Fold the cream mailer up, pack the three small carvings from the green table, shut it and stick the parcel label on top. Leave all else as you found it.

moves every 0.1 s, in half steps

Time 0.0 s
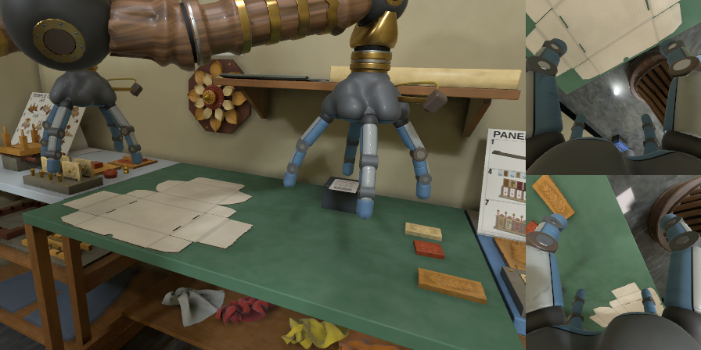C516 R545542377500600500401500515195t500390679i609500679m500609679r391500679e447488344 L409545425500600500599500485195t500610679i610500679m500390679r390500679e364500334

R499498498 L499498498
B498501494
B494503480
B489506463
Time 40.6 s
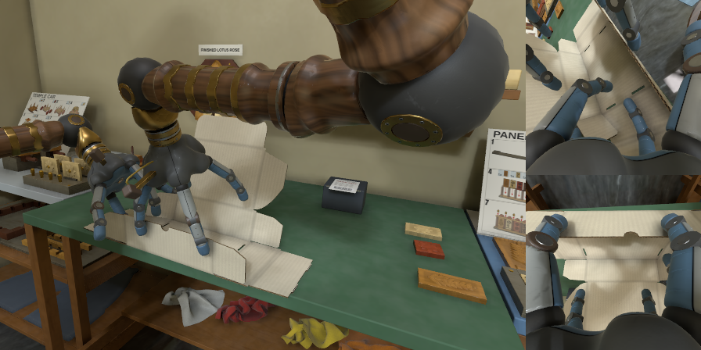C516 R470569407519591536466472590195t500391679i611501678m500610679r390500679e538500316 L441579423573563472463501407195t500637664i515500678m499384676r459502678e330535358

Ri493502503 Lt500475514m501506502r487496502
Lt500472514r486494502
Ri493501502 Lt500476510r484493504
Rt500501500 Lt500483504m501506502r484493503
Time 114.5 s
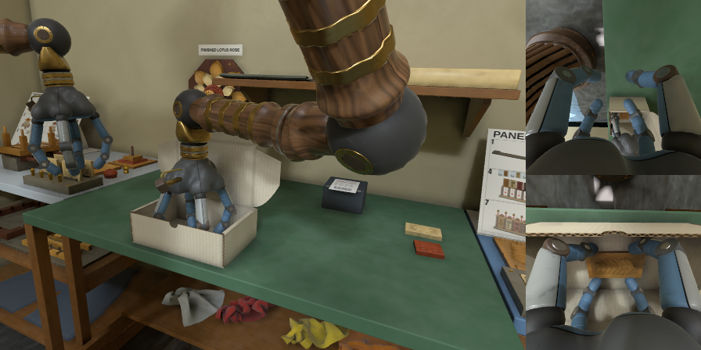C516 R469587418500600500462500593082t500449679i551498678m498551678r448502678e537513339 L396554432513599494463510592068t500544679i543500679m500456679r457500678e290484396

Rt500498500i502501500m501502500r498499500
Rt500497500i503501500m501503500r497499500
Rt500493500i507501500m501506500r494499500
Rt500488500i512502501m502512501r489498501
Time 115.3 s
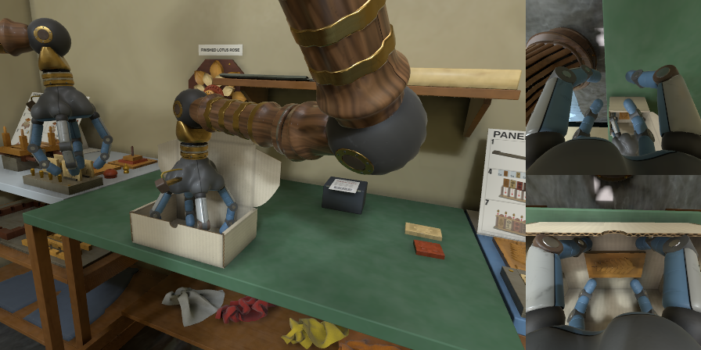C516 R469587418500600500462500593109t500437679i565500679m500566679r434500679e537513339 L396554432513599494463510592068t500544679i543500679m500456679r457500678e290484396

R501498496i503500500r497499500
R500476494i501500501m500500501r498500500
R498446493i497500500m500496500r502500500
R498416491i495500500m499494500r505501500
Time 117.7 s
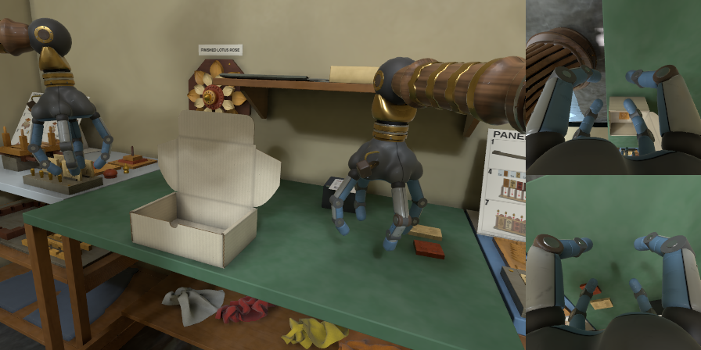C516 R566570398500600503491497600104t500438679i562500679m500562679r438500679e571498290 L396554432513599494463510592068t500544679i543500679m500456679r457500678e290484396

R597520538507530498500
R597520538507530498500
R597520538507530498500e501490540
R597520538507530498500e504486547
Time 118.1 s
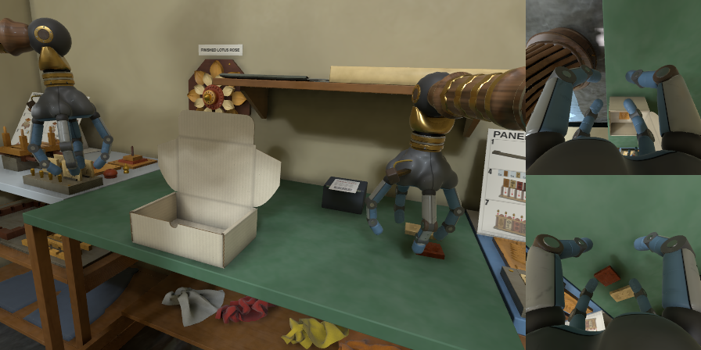C516 R588575406501600507514493599104t500438679i562500679m500562679r438500679e571497297 L396554432513599494463510592068t500544679i543500679m500456679r457500678e290484396

R594520537505528495500e501488550
R579516530505524495500e499490548
R560510523505520497500e497490541
R532504513
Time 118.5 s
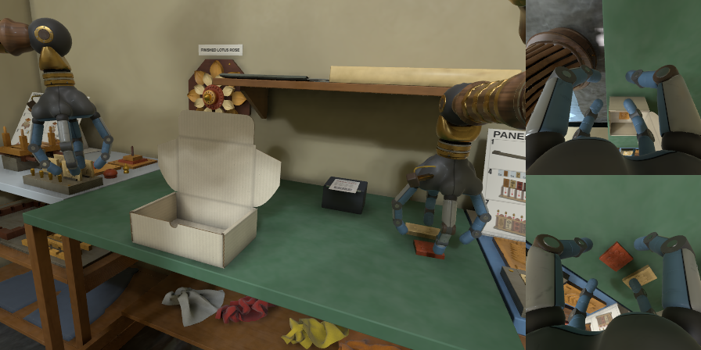C516 R605578413503600509530491595104t500438679i562500679m500562679r438500679e571494307 L396554432513599494463510592068t500544679i543500679m500456679r457500678e290484396

hold
hold
hold
hold
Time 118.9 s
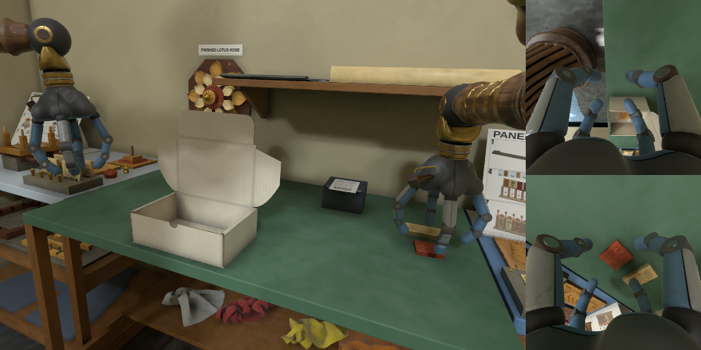C516 R605578413504599509530490595104t500438679i562500679m500562679r438500679e571494307 L396554432513599494463510592068t500544679i543500679m500456679r457500678e290484396

hold
hold
R498498501
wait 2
R499498498
hold
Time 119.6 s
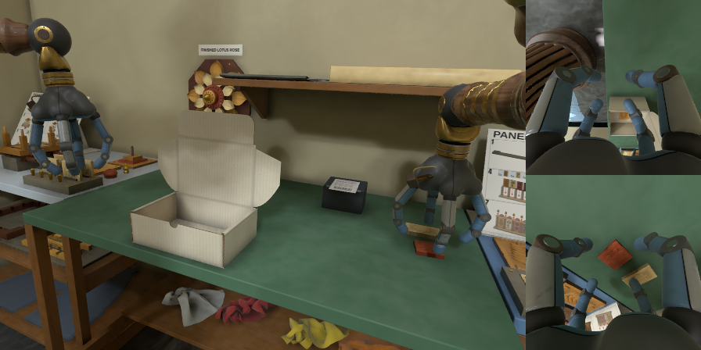C516 R604579413504599509530490595104t500438679i562500679m500562679r438500679e571494308 L396554432513599494463510592068t500544679i543500679m500456679r457500678e290484396

R499506502498502499500t500506500i494500500m500494500r506500500
R499516510495502503500t500511500i489500500m500489500r511500500
R500526515491500504500t500512500i488500500m500488500r512500500
R501532511488500505500t500503499i495500499m500495499r505500499
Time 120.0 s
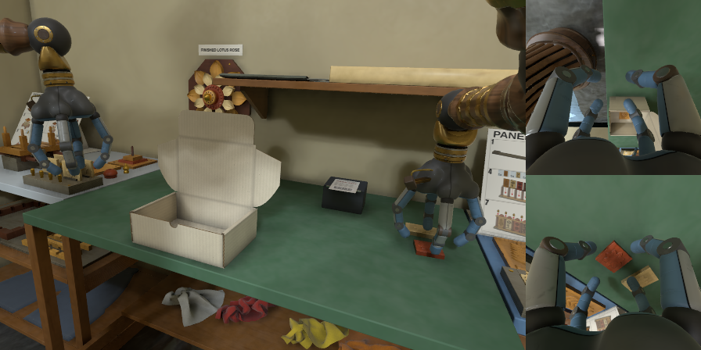C516 R605582415502600505531494595085t500448679i553500679m500553679r447500679e569493314 L396554432513599494463510592068t500544679i543500679m500456679r457500678e290484396

R498534506491500504500t500501500i498500500m500498500r502500500
R498530499493500502500t500501500i498500500m500498500r502500500
R499522498t500506500i493500499m500493499r507500499
Rt500499500i499500500m500499500r501500500
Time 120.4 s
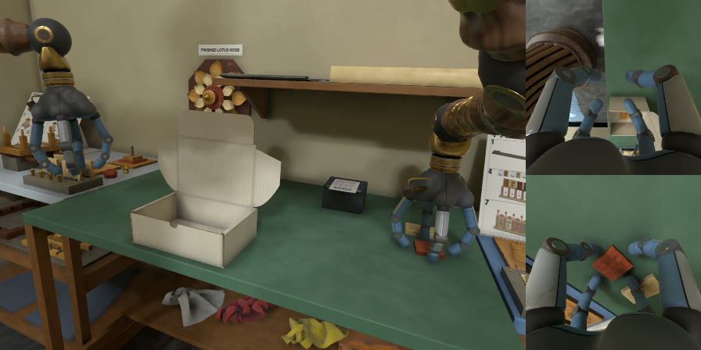C516 R605588416500600500531500595079t500451679i549500678m500550678r451500679e567493321 L396554432513599494463510592068t500544679i543500679m500456679r457500678e290484396

Rt500503499i495500499m500495499r505500499
Rt500499501i501500501m500501501r499500501
hold
Rt500503499i495500499m500495499r505500499
Rt500507498i489500497m500490497r511500497
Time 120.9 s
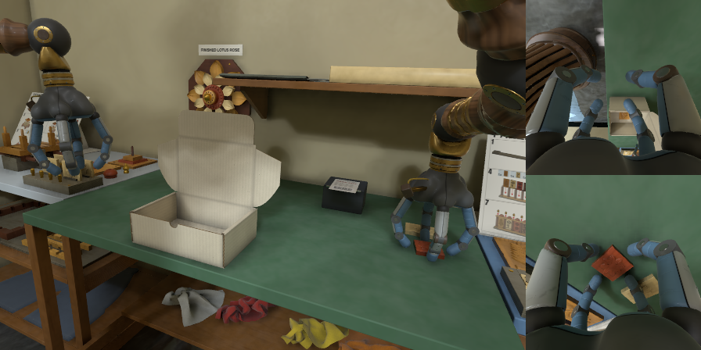C516 R605588416500600500531500595075t500453679i547500678m500547678r453500678e567493322 L396554432513599494463510592068t500544679i543500679m500456679r457500678e290484396

Rt500509497i487500496m500487496r513500496
hold
Rt500505499i494500499m500494499r506500499
Rt500504500
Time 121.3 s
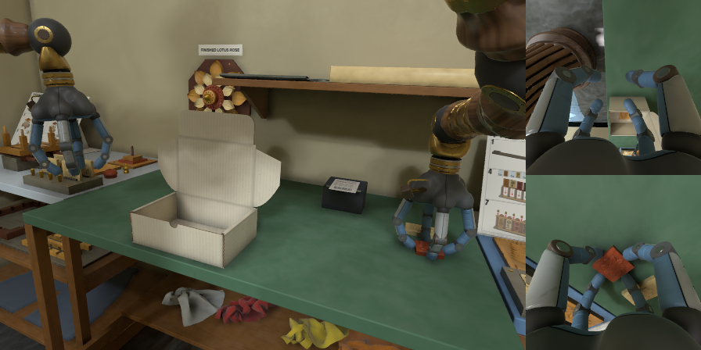C516 R605589416500600499531501595056t500461676i537499675m500537675r463499675e567493322 L396554432513599494463510592068t500544679i543500679m500456679r457500678e290484396

Ri495501499
Rm500496499r505501499
hold
R501498498500500500500
hold
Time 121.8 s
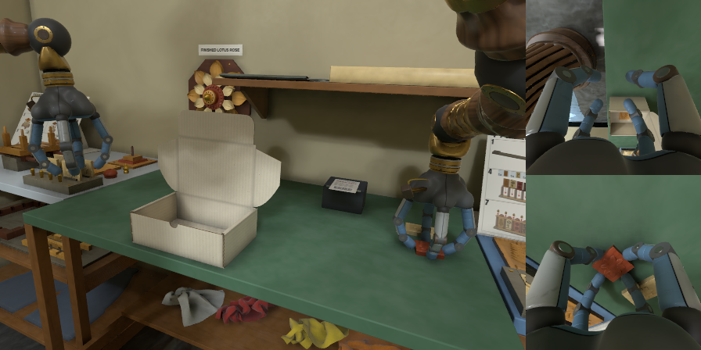C516 R605589416500600499531501595055t500462676i537499676m500536676r463499676e567493322 L396554432513599494463510592068t500544679i543500679m500456679r457500678e290484396

hold
hold
hold
R499502498502500501500
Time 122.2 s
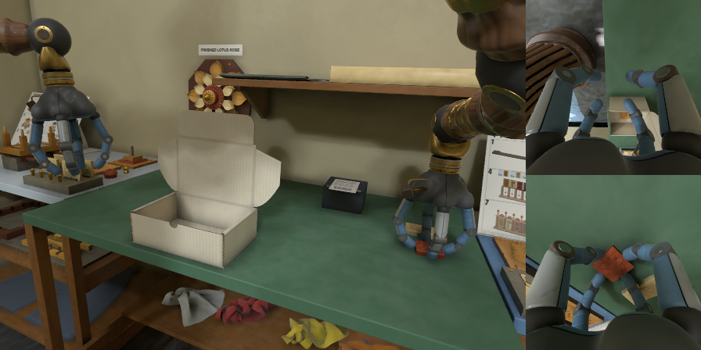C516 R605589416500600499531501595055t500462677i537499676m500536676r463499676e567493322 L396554432513599494463510592068t500544679i543500679m500456679r457500678e290484396

R499504496 L501498498
R499504496502500501500
Ri494500499m500495499
hold
Rr505500498
R499502498
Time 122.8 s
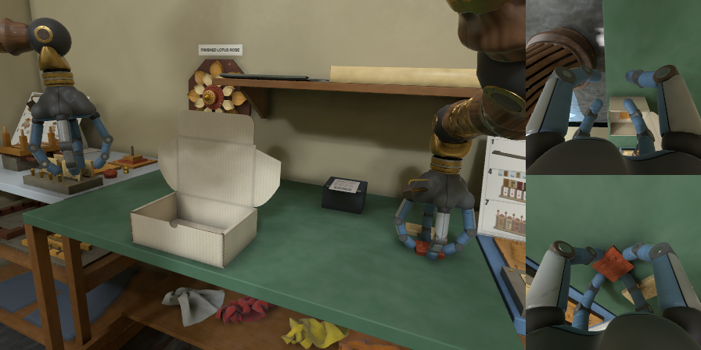C516 R605589416500600500531500595054t500462676i537499677m500536676r463500676e567493321 L396553432513599494463510592068t500544679i543500679m500456679r457500678e290484396

R497488495
R496470491502500499500i495501498m500495498
R494456484505500497500
R490458476507500498500
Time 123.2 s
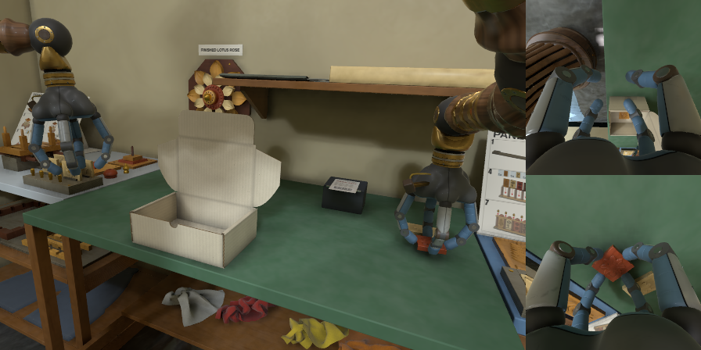C516 R604583414501600502531498595054t500462677i537499677m500536676r463499676e569494316 L396554432513599494463510592068t500544679i543500679m500456679r457500678e290484396

R492474483
hold
hold
R500500500r505501498
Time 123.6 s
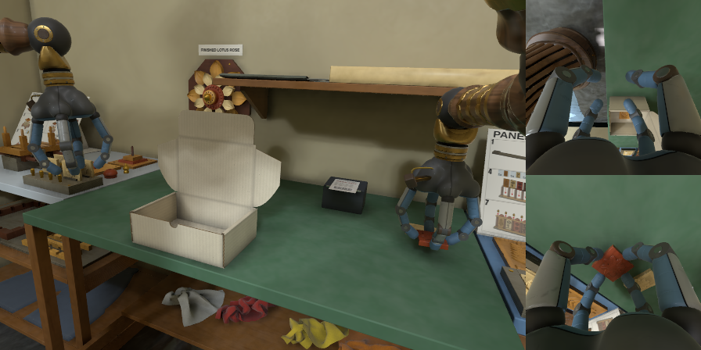C516 R603580412501600504531496595054t500462677i537499677m500536676r463499676e570494312 L396553432513599494463510592068t500544679i543500679m500456679r457500678e290484396

hold
hold
R499496496
R501496496
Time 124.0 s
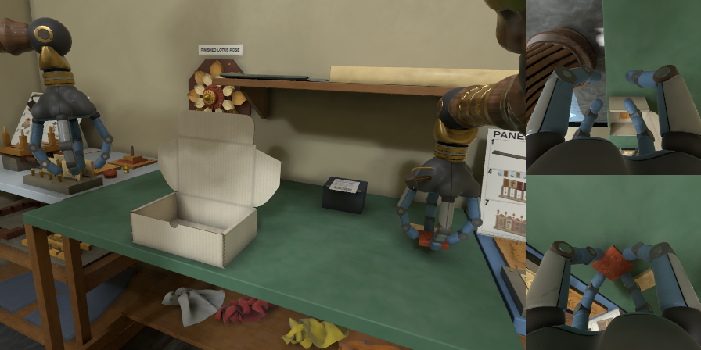C516 R603580412501600504531496595054t500462677i537499677m500536676r463499676e570494311 L396553432513599494463510592068t500544679i543500679m500456679r457500678e290484396

R501498496
hold
hold
hold
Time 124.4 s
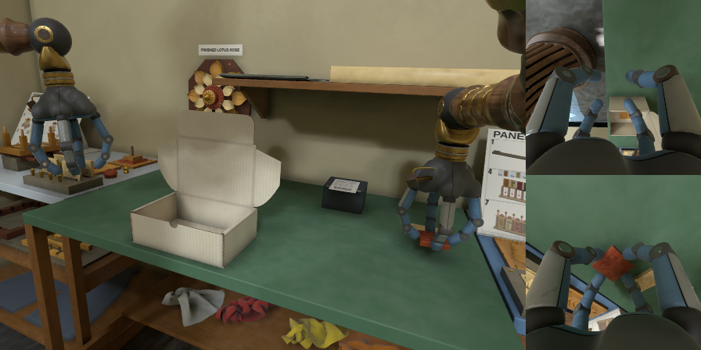C516 R604580412501600504531496595054t500462677i537499677m500536676r463499676e570494311 L396553432513599494463510592068t500544679i543500679m500456679r457500678e290484396

R472492488500492500500
R446484479500484500500e503508468
R421478470498478499500e504510455
R407474461498472499500i494501498r505501499e501514452
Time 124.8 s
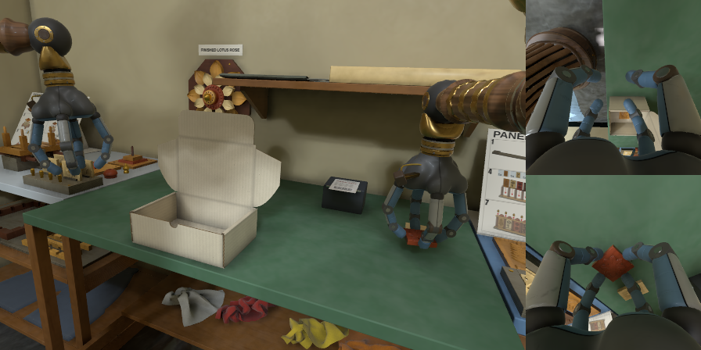C516 R591577407501600504518496598054t500462677i537499677m500536676r463499676e570496304 L396554432513599494463510592068t500544679i543500679m500456679r457500678e290484396

R399474459498470501500e496516453
R399474461498470501500e496512462
R399476461498470501500e497510468
R399476459497470503500e497506472
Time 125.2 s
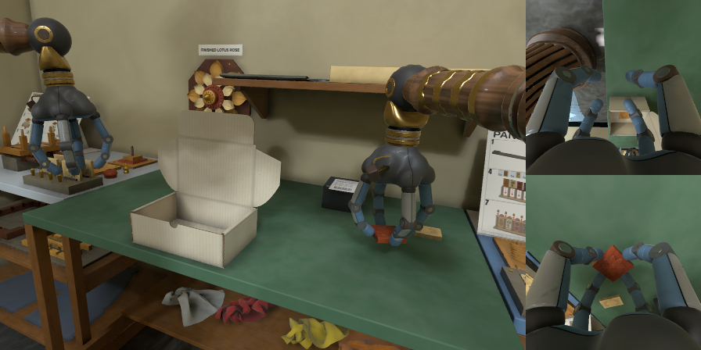C516 R569571399501600503496497600054t500462677i537499677m500536676r463499677e570500293 L396553432513599494463510592068t500544679i543500679m500456679r457500678e290484396

R399474459497468503500
R399474459496470501500
R398476465496472501500
R395478473497472503500
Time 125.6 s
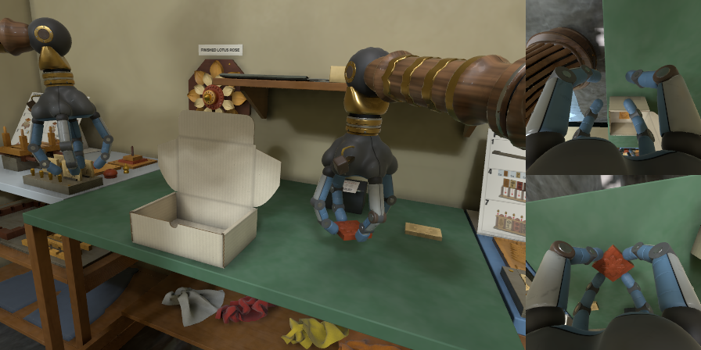C516 R547566391501600502474499596054t500462677i537499677m500536676r463499677e569501288 L396553432513599494463510592068t500544679i543500679m500456679r457500678e290484396

R392482486497476503500e495506524
R390488500498482501500e492508543
R393492518498490501500e485514562
R396498531498494501500
